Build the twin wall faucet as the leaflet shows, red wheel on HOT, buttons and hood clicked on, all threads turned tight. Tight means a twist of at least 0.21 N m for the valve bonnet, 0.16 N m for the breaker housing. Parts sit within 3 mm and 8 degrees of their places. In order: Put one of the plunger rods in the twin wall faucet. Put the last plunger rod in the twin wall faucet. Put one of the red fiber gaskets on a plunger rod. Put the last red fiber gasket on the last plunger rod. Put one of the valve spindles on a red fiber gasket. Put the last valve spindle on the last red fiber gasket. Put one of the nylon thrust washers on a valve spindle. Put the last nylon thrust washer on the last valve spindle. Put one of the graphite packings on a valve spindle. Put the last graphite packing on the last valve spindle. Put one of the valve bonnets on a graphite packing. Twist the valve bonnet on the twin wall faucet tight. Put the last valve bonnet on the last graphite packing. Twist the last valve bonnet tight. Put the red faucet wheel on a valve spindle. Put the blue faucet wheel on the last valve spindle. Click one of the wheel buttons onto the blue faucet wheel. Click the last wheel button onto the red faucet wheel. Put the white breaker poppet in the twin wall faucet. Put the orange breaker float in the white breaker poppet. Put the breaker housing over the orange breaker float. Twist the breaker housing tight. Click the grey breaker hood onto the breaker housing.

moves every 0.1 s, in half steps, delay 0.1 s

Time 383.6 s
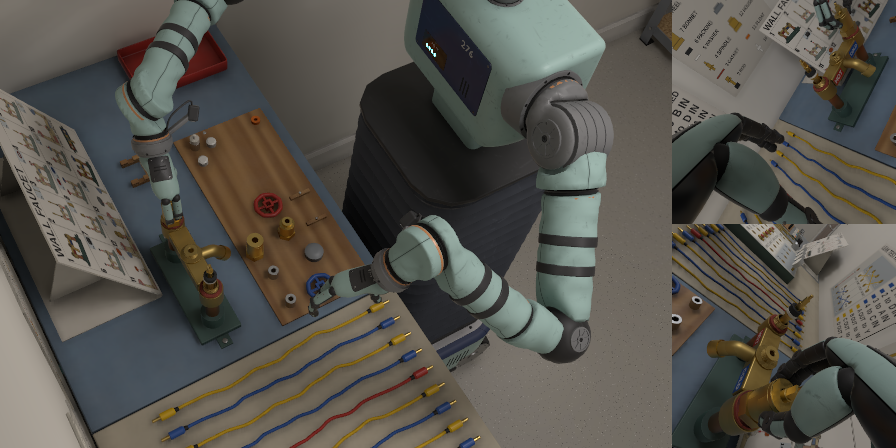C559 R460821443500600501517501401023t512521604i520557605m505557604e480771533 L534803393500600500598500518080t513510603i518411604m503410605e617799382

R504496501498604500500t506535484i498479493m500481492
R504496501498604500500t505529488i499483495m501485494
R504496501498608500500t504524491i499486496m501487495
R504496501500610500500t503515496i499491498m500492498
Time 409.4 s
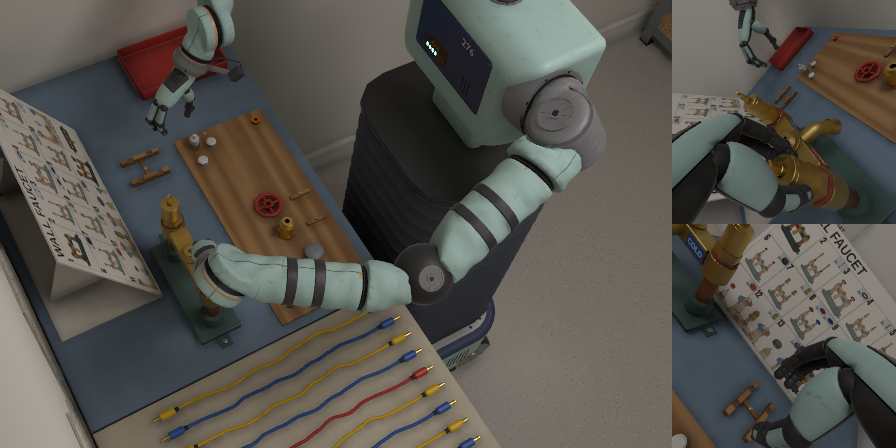C559 R457828494500600499424499435045t512510604i521568605m505568605e485756578 L480820411500600499542500409025t515480604i521442606m505442605e561780395

L504498499500486500500t499502500i500499500m500498500
L504496499500432500500t499502499i499499500m500497499
L506496499500402502500t499504500i499497501m500496500
L506496499500392502500t499503500i499497500m501498500e563532461
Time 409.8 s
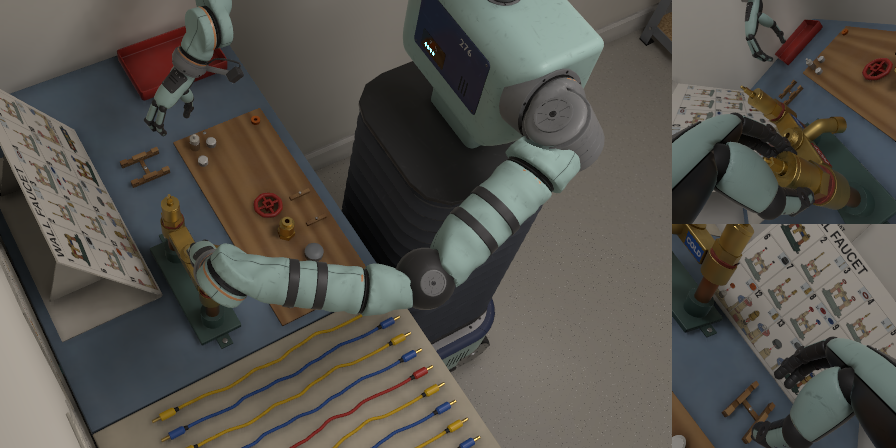C559 R456828494500600499424500435045t512510604i521568605m505568605e485756578 L479820410500600499562499422030t514482604i521439605m505439605e562781394

L504496501502390502500t499501500i499497500
L502498502502392502500i499499500
L499498504502392502500i499501500
L500496502500390502500i500501500
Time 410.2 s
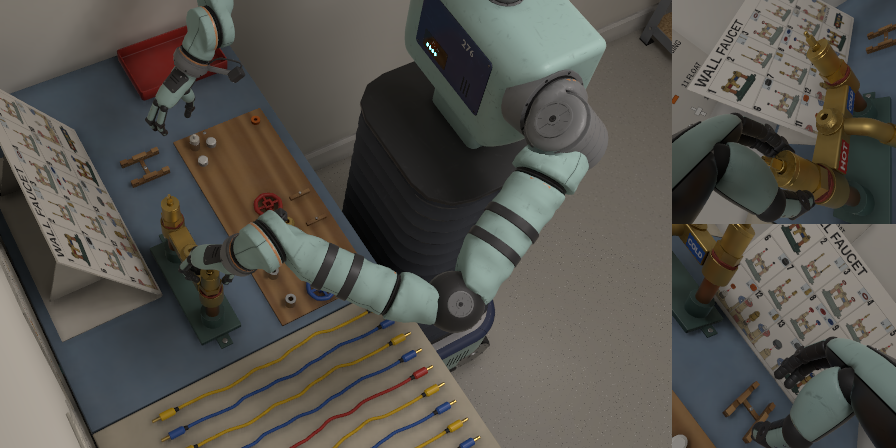C559 R457828494500600499424499435045t512510604i521568605m505568605e485756578 L480821410501600500600499493034t513484604i520436606m506438605e573786387

L500496500500390502500t499500500
L502496500500390502500
L502496502498390500500t499496500i500505500m500505500
L502496502498392498500
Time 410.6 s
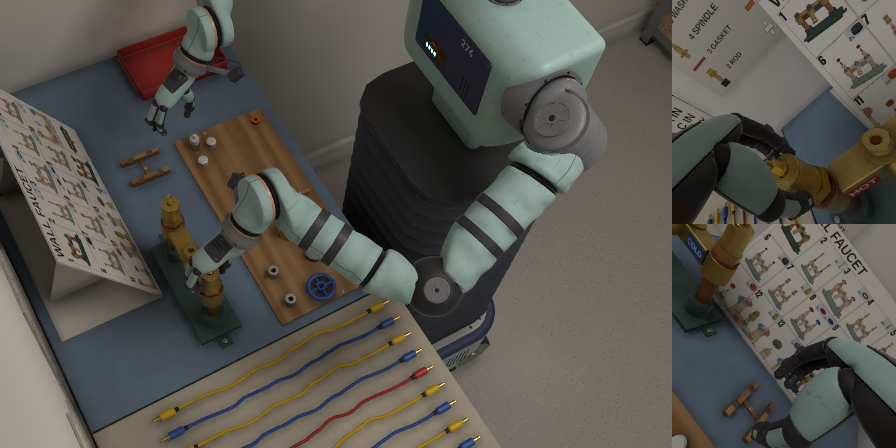C559 R457828494500600499424500435045t512510604i521568605m505568605e485756578 L480820410499600501571500570033t513484604i520438605m506438605e567789395

L504496503496416499500t500501500i500506500m500505500
L504498503496460499500t501496499i500502499m500501499
L504498501t503481495i499507497m499507497
Lt504466487i498515494m499515493
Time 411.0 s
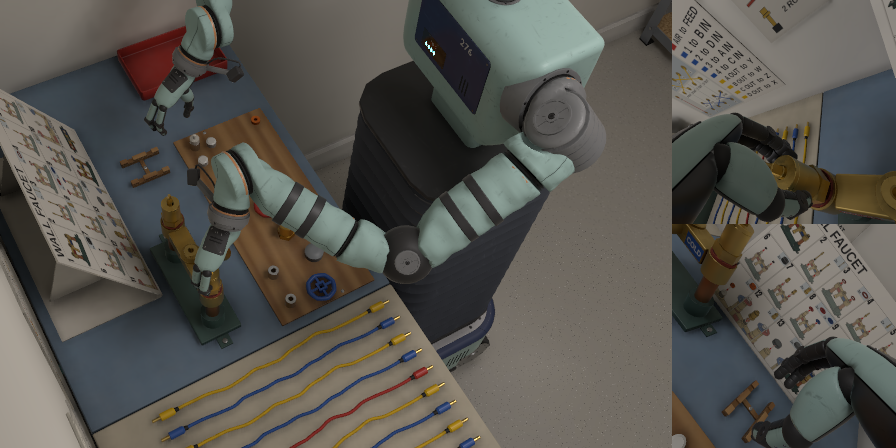C559 R456828494500600499424500435045t512510604i521568605m505568605e485756578 L479820411499600500530500595027t512482604i520443605m506442605e557792409

Lt505460481i497520493m499519491
L502496498500526498500
L502496498500570498500t505460480i497521492m499519491
L505496497500598500500t505462481i499520493m500519492
